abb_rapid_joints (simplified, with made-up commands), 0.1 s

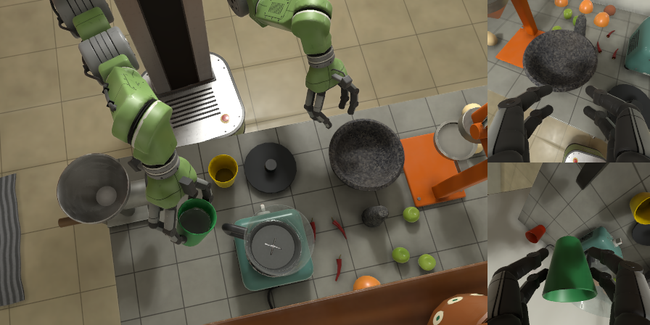R joints -11 35 57 41 127 132 9, 706 -97 1238, 48 1 -88, -59 75 -31, 59, tips 18 -38 147, 18 38 146, -18 40 147, -18 -39 146. L joints 14 -18 56 95 141 117 -130, 551 311 1089, 60 14 -79, 23 -97 0, 50, tips 18 33 147, 18 -33 147, -18 -33 147, -18 33 146. Torso joints 788. Camera 853 -33 2043, -26 9 -96, 33 94 0
T_ROB_R: MoveAbsJ [-11.0,35.2,57.0,40.8,127.0,131.7,8.5], v10, fine, tool0;
T_ROB_R: g_MoveTo 59.5;
T_ROB_R: Set_thumb [18.4,-37.9,146.5];
T_ROB_R: Set_index [18.4,37.6,146.5];
T_ROB_R: Set_middle [-18.4,39.7,146.7];
T_ROB_R: Set_ring [-18.4,-38.8,146.4];
T_ROB_L: MoveAbsJ [13.8,-18.1,56.4,95.1,141.1,117.3,-129.6], v10, fine, tool0;
T_ROB_L: g_MoveTo 49.8;
T_ROB_L: Set_thumb [18.4,32.9,146.8];
T_ROB_L: Set_index [18.4,-32.9,146.5];
T_ROB_L: Set_middle [-18.4,-33.1,146.5];
T_ROB_L: Set_ring [-18.4,32.6,146.4];
Set_torso [788.1];

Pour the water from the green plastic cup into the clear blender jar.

T_ROB_R: MoveAbsJ [-10.9,48.0,46.8,34.5,130.3,124.6,7.9], v600, fine, tool0;
T_ROB_R: g_MoveTo 59.4;
T_ROB_R: Set_thumb [18.4,-38.5,146.8];
T_ROB_R: Set_index [18.4,37.4,146.4];
T_ROB_R: Set_middle [-18.4,27.2,145.7];
T_ROB_R: Set_ring [-18.4,-28.2,144.8];
T_ROB_L: MoveAbsJ [13.9,-18.1,56.5,95.1,141.1,117.3,-129.7], v10, fine, tool0;
T_ROB_L: g_MoveTo 50.0;
T_ROB_L: Set_thumb [18.4,33.5,146.8];
T_ROB_L: Set_index [18.4,-33.5,146.5];
T_ROB_L: Set_middle [-18.4,-33.3,146.5];
T_ROB_L: Set_ring [-18.4,32.8,146.4];
